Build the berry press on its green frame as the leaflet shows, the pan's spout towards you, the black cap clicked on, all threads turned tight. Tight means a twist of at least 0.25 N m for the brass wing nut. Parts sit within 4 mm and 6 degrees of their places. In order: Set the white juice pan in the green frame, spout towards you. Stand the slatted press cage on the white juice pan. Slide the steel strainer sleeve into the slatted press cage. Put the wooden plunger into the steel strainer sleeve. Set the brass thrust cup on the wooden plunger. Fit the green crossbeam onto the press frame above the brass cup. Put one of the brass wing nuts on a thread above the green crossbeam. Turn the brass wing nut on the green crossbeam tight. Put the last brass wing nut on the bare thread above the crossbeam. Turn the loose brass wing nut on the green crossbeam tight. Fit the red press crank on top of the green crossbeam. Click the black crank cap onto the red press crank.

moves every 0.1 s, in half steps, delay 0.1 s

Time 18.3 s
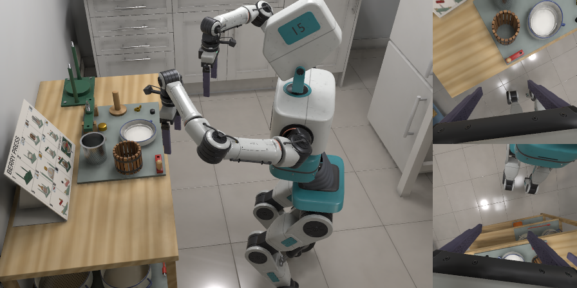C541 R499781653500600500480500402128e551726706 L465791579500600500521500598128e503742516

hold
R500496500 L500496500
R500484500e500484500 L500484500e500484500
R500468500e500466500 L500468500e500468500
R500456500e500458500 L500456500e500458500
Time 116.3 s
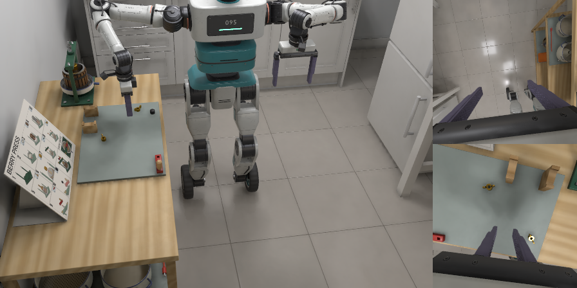C541 R413823660500600501475499597044e380733727 L579764635500600500401500484128e624715692

R545540457499472498500
R529526472497482500500
R516514485497490500500
hold
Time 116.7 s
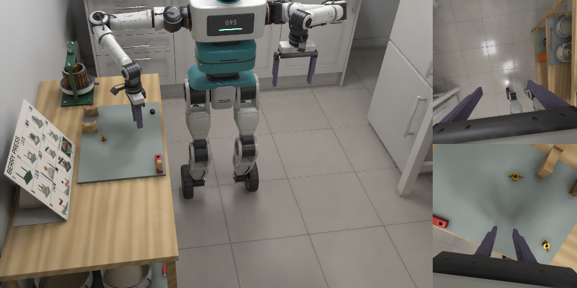C541 R421831652501600500457500590044e381743712 L579764635500600500401500484128e624715692

hold
R500498500500500500500
hold
R500500500
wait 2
R498502501
R497502500
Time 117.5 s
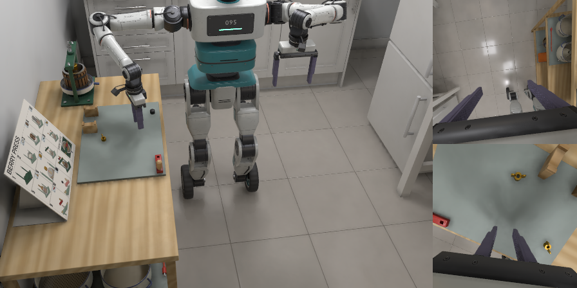C541 R422831652501600500456501590044e381743712 L579764635500600500401500484128e624715692

hold
R500500500
hold
B499500500
B492500500
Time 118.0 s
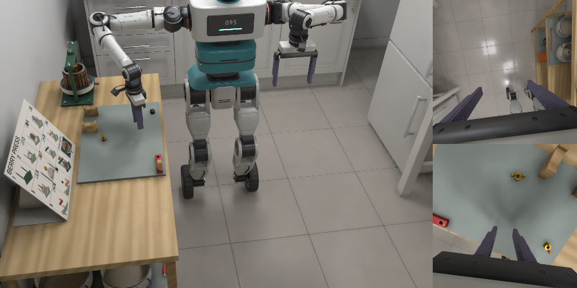C541 R421831652501600500456501590044e381743712 L579764635500600500401500484128e624715692

B479500500
B464500500
B452500500
B445500500
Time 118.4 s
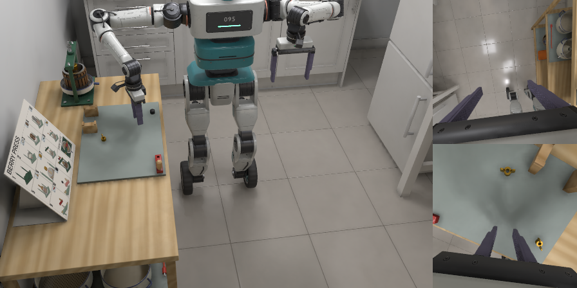C541 R420832663501600500456500590044e380743720 L577764645500600500401500484128e623715700

B444500500
B449500500
B458500500
B471500500
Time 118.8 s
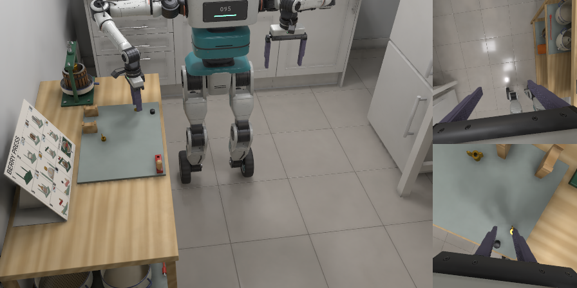C541 R416831686501600500456501590044e376743744 L573763669500600499401500484128e619715724

B487500500
hold
hold
hold
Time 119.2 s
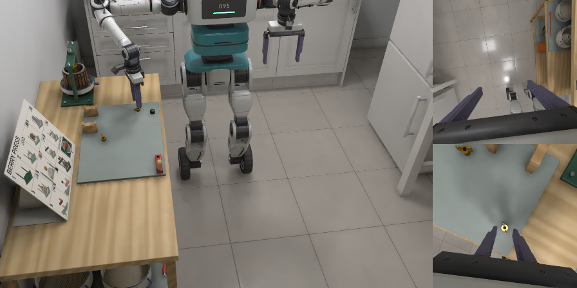C541 R415831691501600500456501590044e375743752 L573764674500600500401500484128e618715731

hold
hold
hold
R500510500
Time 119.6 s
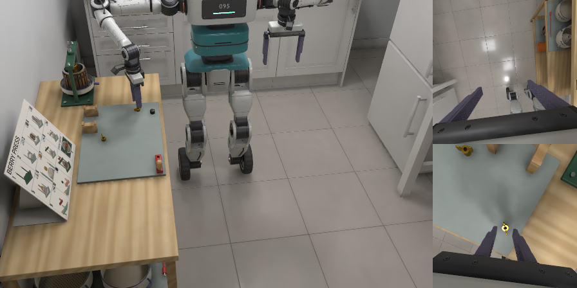C541 R415831691501600500456501590044e375743751 L573764674500600500401500484128e618715731

R500520503501500502500
R500532503
R500538500
R500534500
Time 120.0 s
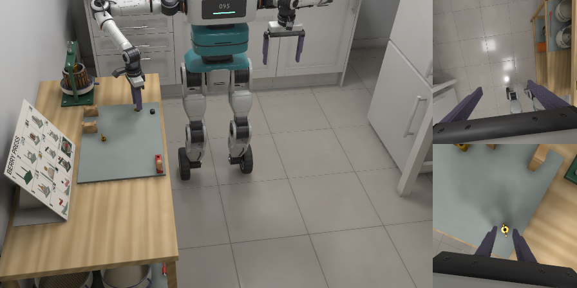C541 R415837691500600501456500590044e375744750 L573764674500600500401500484128e618715731

R500522500
R498510501
hold
hold
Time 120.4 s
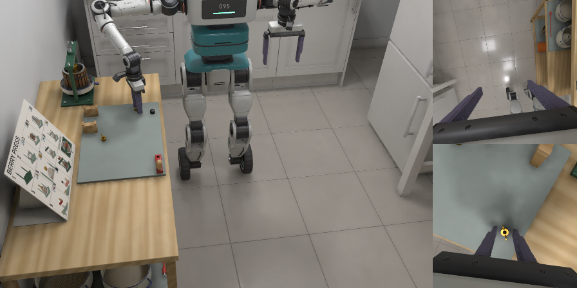C541 R415841692500600500456500590044e375745749 L573764674500600500401500484128e618715731

R500500500
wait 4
R502500496
hold
hold
hold
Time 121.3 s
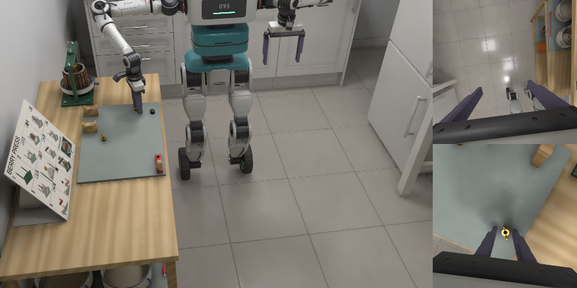C541 R415841691500600500456500590044e375746748 L573764674500600500401500484128e618715731

R500500500500498500464
hold
hold
hold
hold
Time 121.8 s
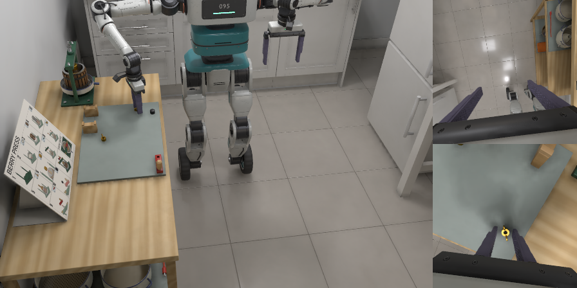C541 R415841691500600500455500590021e375746748 L573764674500600500401500484128e618715731

hold
R500494500
R498484501
R493466508
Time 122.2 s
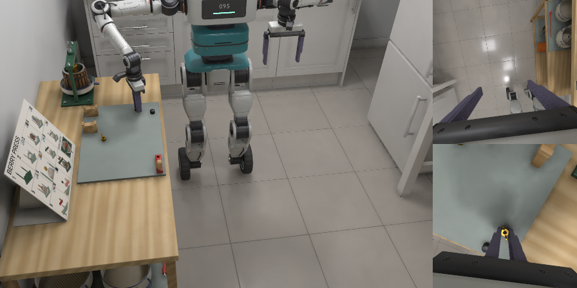C541 R415840691500600500455500590019e375746748 L573764674500600500401500484128e618715731

R489446519500498500500
R479436537500492500500
R464436557500488500500
R453442573500484500500
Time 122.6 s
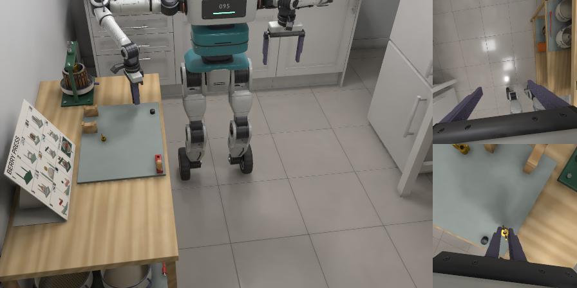C541 R411828697500600500452500588019e374736761 L573764674500600500401500484128e618715731

R450446578502482499500e510440602
R448450580502482499500e521444603
R444452578501484502500e528454606
R442450575501484502500
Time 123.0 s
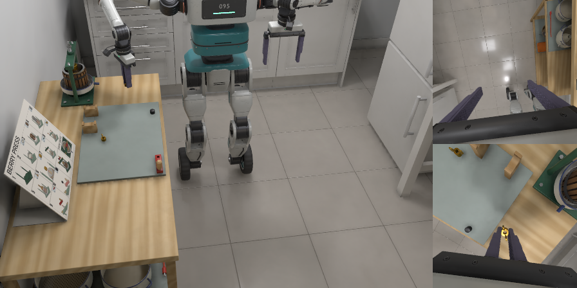C541 R401818712500600500442501582019e376726779 L573764674500600500401500484128e618715731

R438448573502482499500
R434448568502482499500
R432448565501482502500
R428448560501480502500
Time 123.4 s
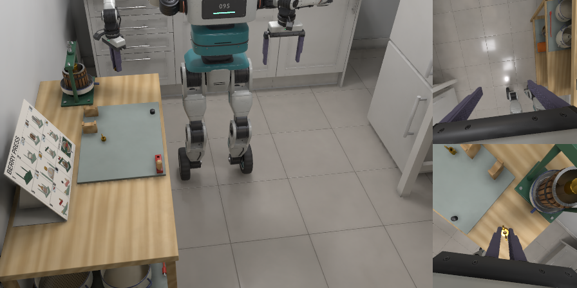C541 R388806728500600499432501574019e385718800 L573764674500600500401500484128e618715731

R425448557503480500500e533500551
R423448554503482500500e524506537
R419448549501484502500
R417448546500482500500
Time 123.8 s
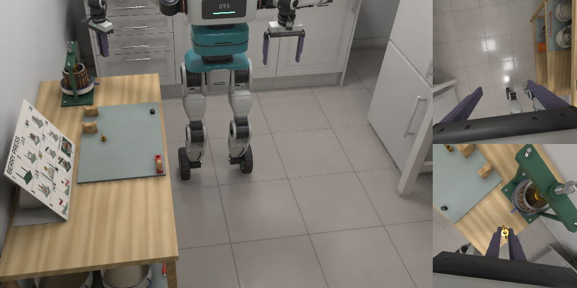C541 R372795740500600500423500563019e393718812 L573764674500600500401500484128e618715731

R417450543500480500500
R412456540501480502500
R405464535501480502500
R407480528501482502500
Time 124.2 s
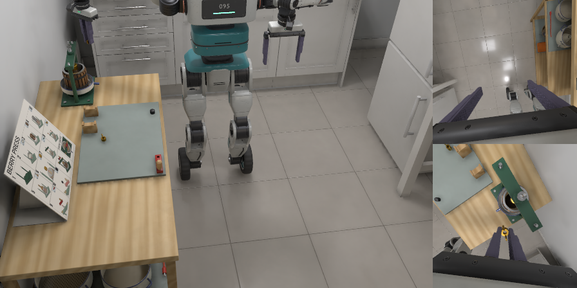C541 R353784750501600499415501552019e394717813 L573764674500600500401500484128e618715731

R418500522501484502500
R436510516502488503500e480514478
R461512508501492504500e486516488
R481510502500496503500
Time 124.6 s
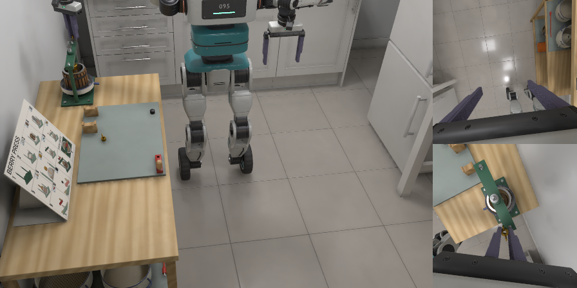C541 R336782755501600500409501542019e389719807 L573764674500600500401500484128e618715731

R493506501
hold
hold
hold
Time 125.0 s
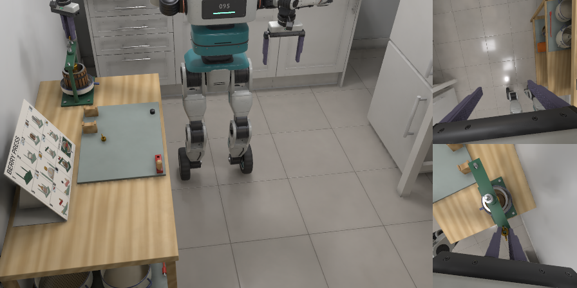C541 R333784756500600500408500540019e388721807 L573764674500600500401500484128e618715731

hold
R500502500
R500506500
R500510500
R500512500
R500512500
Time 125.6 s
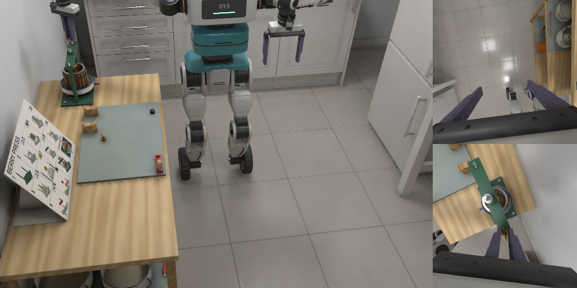C541 R333785756500600500408500540019e388721807 L573764674500600500401500484128e618715731

R500510500
R500510500
R500510500
R500506500
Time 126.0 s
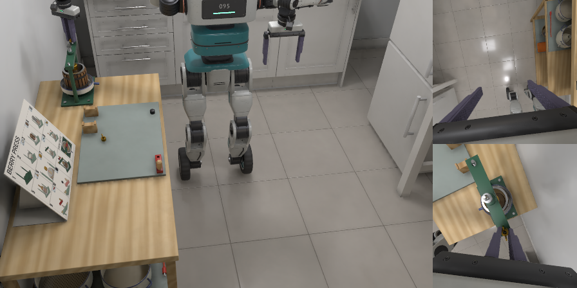C541 R333787756500600500408500540019e388722807 L573764674500600500401500484128e618715731

hold
hold
R500502500500526500500
R500504500500558500500
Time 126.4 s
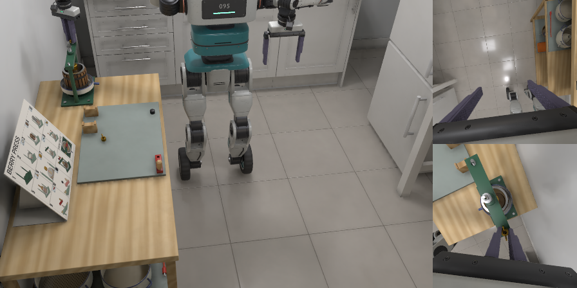C541 R333788756500600500409500542019e388722807 L573764674500600500401500484128e618715731

R500504500500584500500
R500504500500602500500e502486496
R500504500500610500500
R500504500500612500500
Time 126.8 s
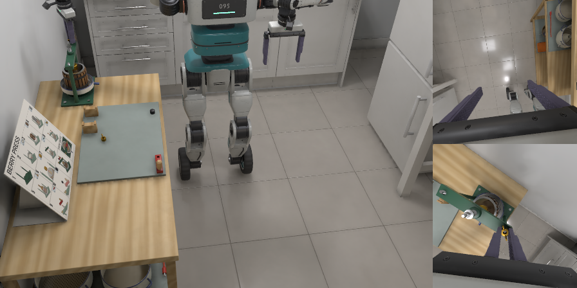C541 R333788756500600500464500593019e389718806 L573764674500600500401500484128e618715731

R500504500500612500500
R500504500500612500500e505482493
R500504500500610500500
R500504500500610500500
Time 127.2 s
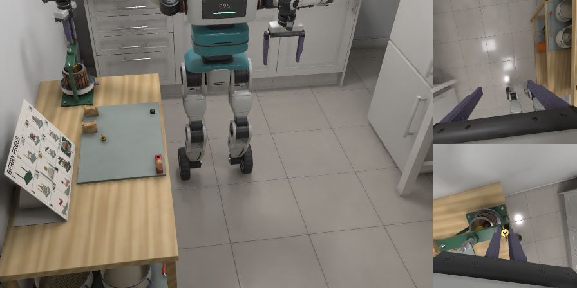C541 R333788756500600500535500594019e389714805 L573764674500600500401500484128e618715731

R500504500500612500500
R500504500500612500500e504478489
R500504500500612500500
R500504500500612500500
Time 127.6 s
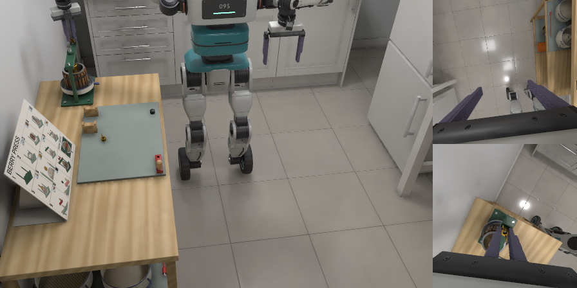C541 R333788755500600500592500538019e391709802 L573764674500600500401500484128e618715731

R500504500500612500500
R500504500500608500536e506476482
R501504502500592500500
R500504500500572500500
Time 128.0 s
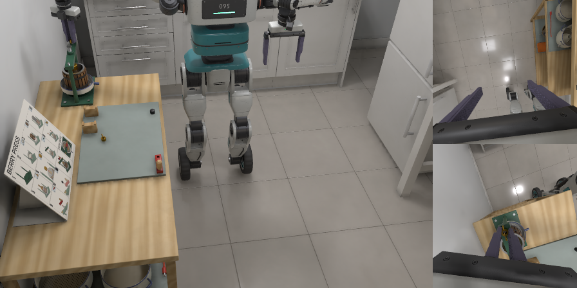C541 R333788755500600500592500460019e392703798 L573764674500600500401500484128e618715731

R500500500500542500500
R500496500500510500500
R500498500500476500500
R500500500500448500500
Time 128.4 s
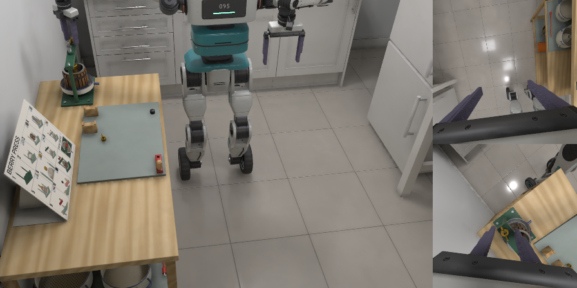C541 R333788756500600500583500444055e393701796 L573764674500600500401500484128e618715731

R500500500500424500500e493524521
R500500500500408500500
R500500500500400500500
R500500500500398500500
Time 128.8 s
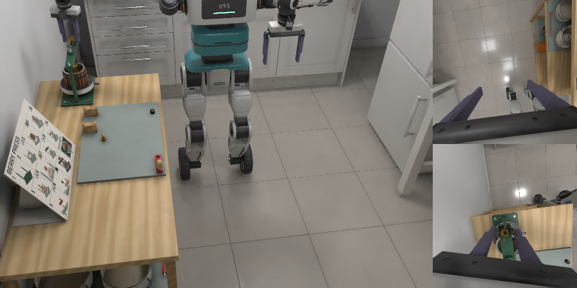C541 R333788756500600500600500497055e392704800 L573764674500600500401500484128e618715731

R500500500500400500500e493530516
R500500500500400500500
R500500500500398500500
R500500500500398500500
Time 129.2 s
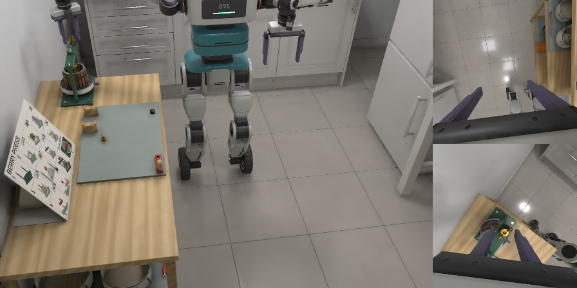C541 R333788756500600500574500567055e390710803 L573764674500600500401500484128e618715731

R500500500500400500500e493526511
R500500500500400500500
R500502500500398500500
R500500500500398500500
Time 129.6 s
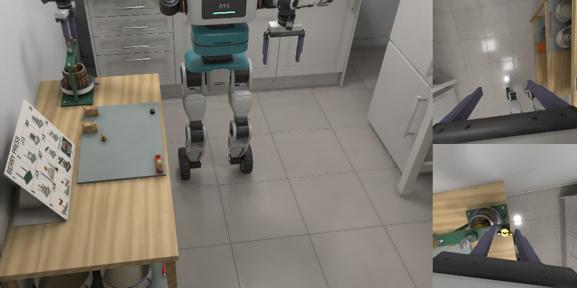C541 R333788756500600500507500600055e389715805 L572764674500600500401500484128e618715731

R499500498500400500500e497520505
R500500500500402500500
R500500500500416500500
R500500500500436500500
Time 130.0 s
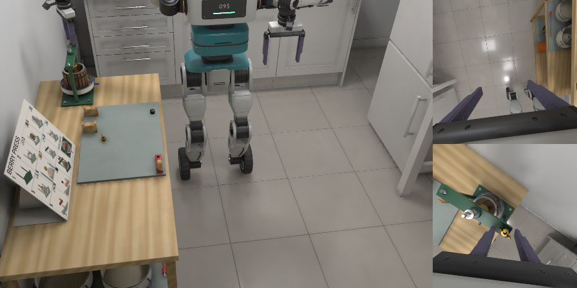C541 R333788756500600500438500578055e388719806 L573764674500600500401500484128e618715731

R500500500500464500500
R500500500500488500500
hold
R500500500500500500460
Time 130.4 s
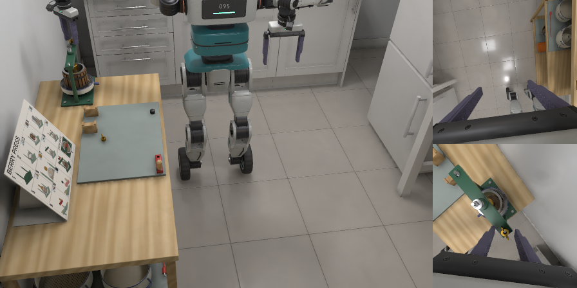C541 R333788755500600500422500562055e388720806 L573764674500600500401500484128e618715731

R500500500500500500460
R500500500500500500460
R500500500500500500466
R500500500e500508503
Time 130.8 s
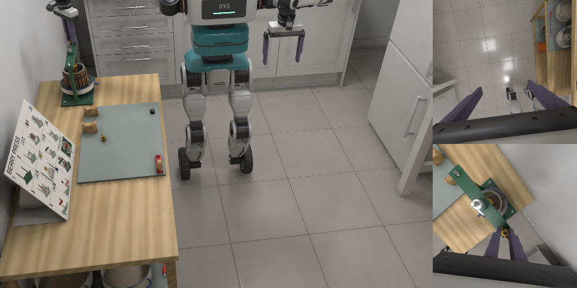C541 R333788756500600500422500562020e388720806 L573764674500600500401500484128e618715731

hold
hold
hold
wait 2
R500500500500526500500
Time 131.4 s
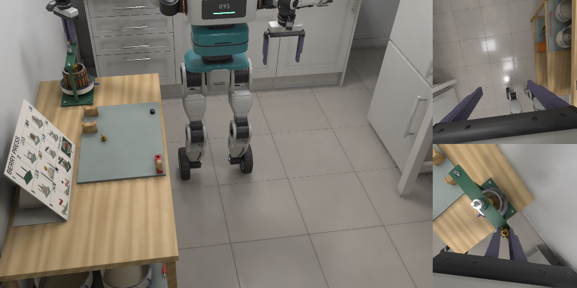C541 R333788756500600500422500562019e388721807 L573764674500600500401500484128e618715731

R500500500500554500500
R500500500500578500500
R500500500500594500500e503486498
R500500500500600500500
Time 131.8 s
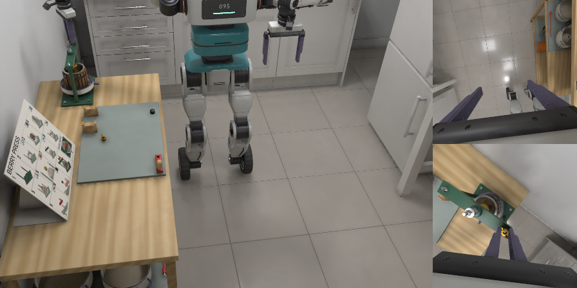C541 R333788756500600500448500586019e388719806 L573764674500600500401500484128e618715731

R500500500500600500500
R500500500500602500500
R500500500500602500500e505482493
R500500500500602500500
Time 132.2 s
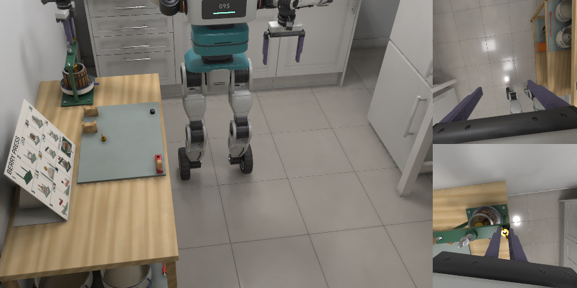C541 R333788756500600500522500598019e389714805 L573764674500600500401500484128e618715731

R500500500500602500500
R500500500500602500500e505478491
R500500500500600500500
R500500500500600500500
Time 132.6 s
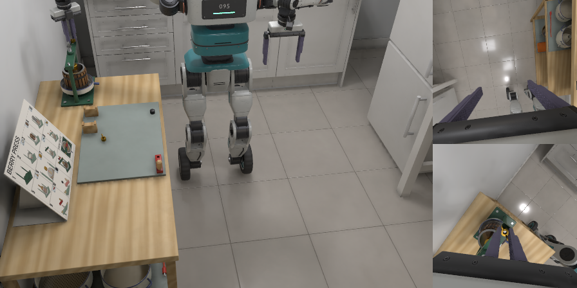C541 R333788755500600500588500547019e391709802 L573764674500600500401500484128e618715731

R500500500500602500500e506476485
R500500500500602500500
R500500500500598500535
R500500500500584500500
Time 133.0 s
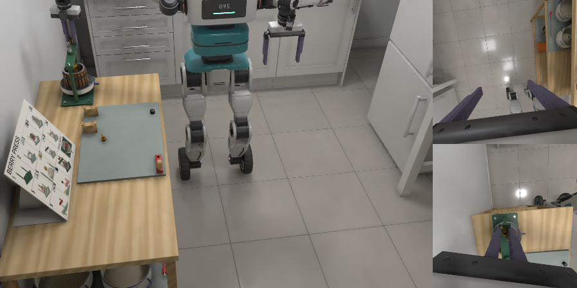C541 R333788755500600500598500482019e392705800 L573764674500600500401500484128e618715731

R500500500500566500500e503486488
R500500500500536500500
R501500502500508500500
R501500502500476500500
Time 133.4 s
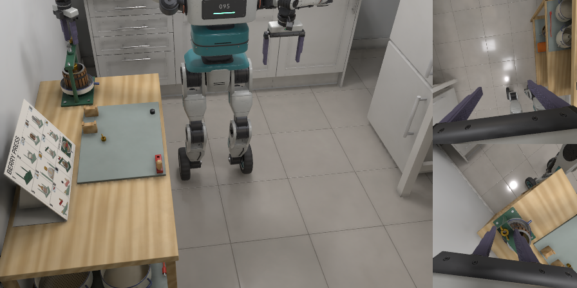C541 R333788755500600500579500438054e393701797 L573764674500600500401500484128e618715731

R500500500500448500500
R499500498500424500500
R500500500500408500500e491526517
R500500500500400500500
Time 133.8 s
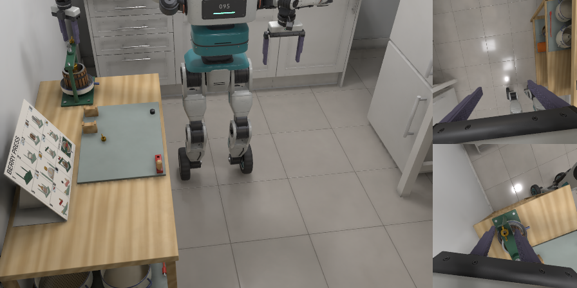C541 R333788756500600500595500469054e392703799 L573764674500600500401500484128e618715731

R500502500500398500500e491530517
R500502500501398502500
R500500500501398502500
R500498500500400500500e493526511
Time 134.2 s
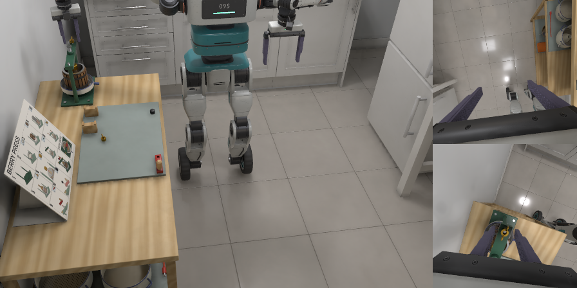C541 R333788756500600500590500543054e391709803 L573764674500600500401500484128e618715731

R500500500500400500500
R500502500500398500500
R500500500500398500500
R500498500500400500500e493524508
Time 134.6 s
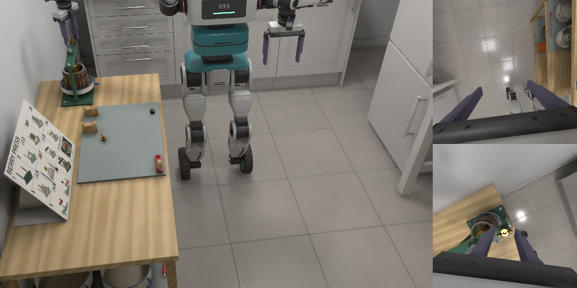C541 R333788756500600500526500597054e389715805 L573764674500600500401500484128e618715731

R500500500500400500500
R499502498500398500500
R500500500500402500500
R500500500500416500500e495520504
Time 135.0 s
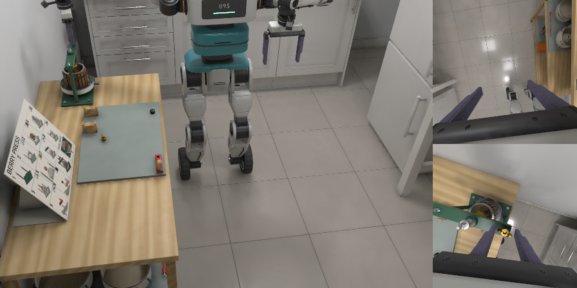C541 R333788756500600500460500592054e388719806 L573764674500600500401500484128e618715731

R500500500500434500500
R500500500500464500500
R500500500500488500500
hold
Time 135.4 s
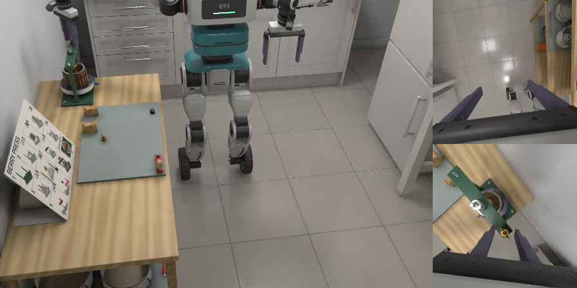C541 R333788756500600500422500563054e388722807 L573764674500600500401500484128e618715731

R500500500500502500460
R500500500500502500460
R500500500500500500460
R500500500500500500466
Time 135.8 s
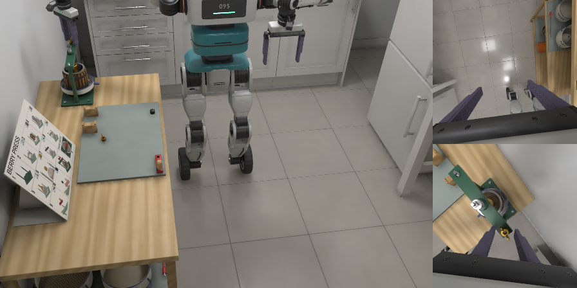C541 R333788755500600500422500562031e388722807 L573764674500600500401500484128e618715731

hold
hold
hold
hold
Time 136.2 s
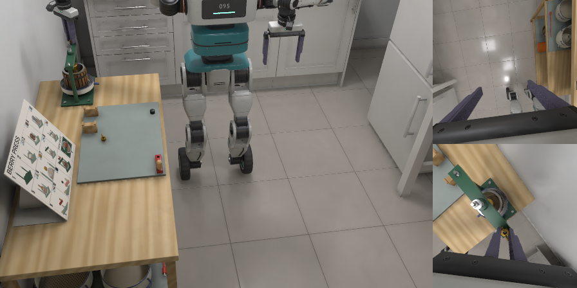C541 R333788756500600500422500562019e388721807 L573764674500600500401500484128e618715731

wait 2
R500500500500526500500
R500500500500554500500
R500500500500578500500
R500500500500592500500e503488498
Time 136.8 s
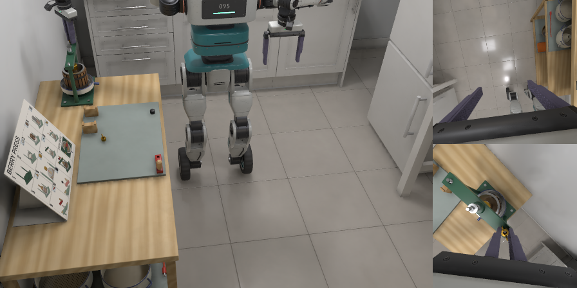C541 R333788756500600500435500576019e388720807 L573764674500600500401500484128e618715731

R500500500500600500500
R500500500500602500500
R500500500500602500500
R500500500500600500500e505480493
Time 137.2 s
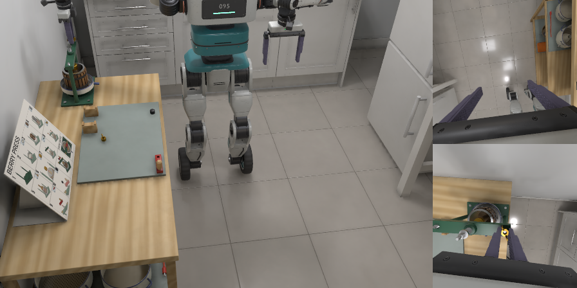C541 R333788756500600500503500600019e389716805 L573764674500600500401500484128e618715731

R500500500500600500500
R500500500500602500500
R500500500500602500500e505480491
R500500500500602500500
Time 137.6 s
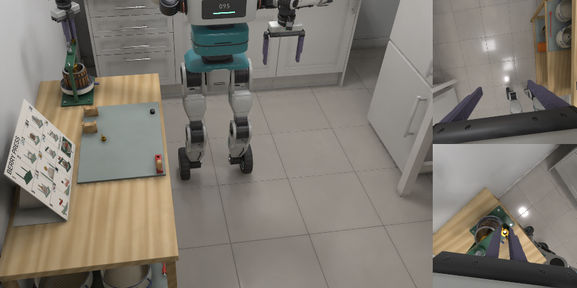C541 R333788756500600500571500570019e390711803 L573764674500600500401500484128e618715731

R500500500500602500500
R500500500500602500500e504476486
R500500500502600499500
R500500500502598499535
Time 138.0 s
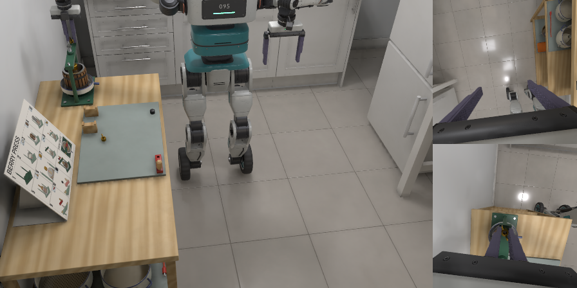C541 R333788756500600500600500491019e392705800 L573764674500600500401500484128e618715731

R500500500500584500500
R500500500500566500500e505486491
R501500502500536500500
R500500500500508500500
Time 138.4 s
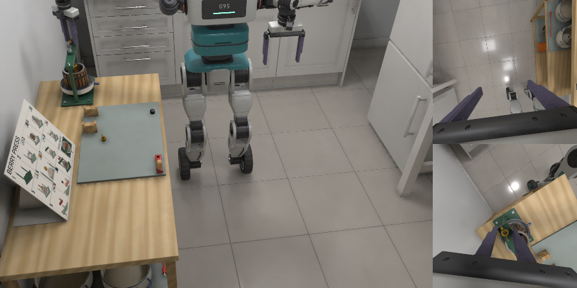C541 R333788756500600500581500442053e392702797 L573764674500600500401500484128e618715731

R500500500500476500500
R500500500500448500500
R500500500500424500500
R500500500500406500500e492528519
